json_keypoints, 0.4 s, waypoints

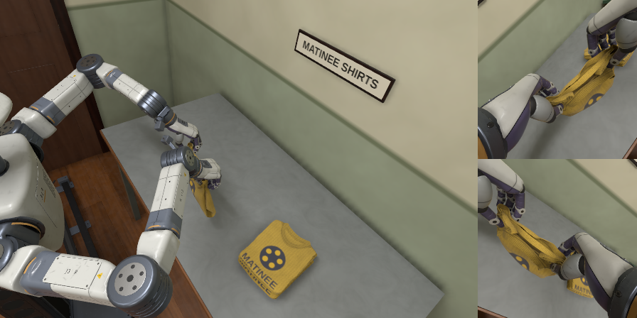R 577 -88 275, -3 13 -99, 98 21 0, 5, tips 17 38 124, 21 58 126, 4 58 125, -13 52 121, -28 54 109. L 573 59 276, -3 -14 -99, -98 22 0, 6, tips 15 -40 122, 21 -60 124, 4 -62 124, -13 -58 122, -28 -60 109. Base. Camera 361 -682 1026, 35 61 -71, 90 -42 8
{"right": {"points": [580.8, -103.7, 394.1, 565.3, -90.3, 275.2, 589.6, -85.1, 275.2], "thumb": [16.5, 37.9, 123.9], "index": [21.5, 57.8, 125.6], "middle": [3.6, 57.8, 125.0], "ring": [-12.6, 52.3, 121.1], "little": [-27.9, 54.1, 109.4]}, "left": {"points": [577.1, 76.5, 394.6, 560.5, 62.3, 275.9, 586.0, 56.6, 275.9], "thumb": [15.1, -39.7, 121.6], "index": [20.5, -59.8, 124.3], "middle": [3.9, -61.8, 123.9], "ring": [-12.7, -58.5, 121.6], "little": [-27.9, -59.6, 108.9]}, "base": [0.0, 0.0, 0.000]}

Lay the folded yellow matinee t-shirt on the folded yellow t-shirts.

{"right": {"points": [581.0, -103.7, 394.1, 568.0, -89.7, 275.2, 587.5, -85.5, 275.2], "thumb": [15.3, 43.5, 122.1], "index": [21.2, 53.5, 124.3], "middle": [3.9, 57.6, 124.6], "ring": [-12.6, 53.6, 121.6], "little": [-27.8, 54.0, 109.4]}, "left": {"points": [577.5, 77.3, 394.4, 563.9, 62.4, 275.7, 583.4, 58.1, 275.7], "thumb": [15.9, -44.6, 119.8], "index": [21.0, -55.7, 123.3], "middle": [3.9, -61.4, 124.0], "ring": [-12.7, -58.2, 121.5]}, "base": [24.3, -126.0, 0.071]}
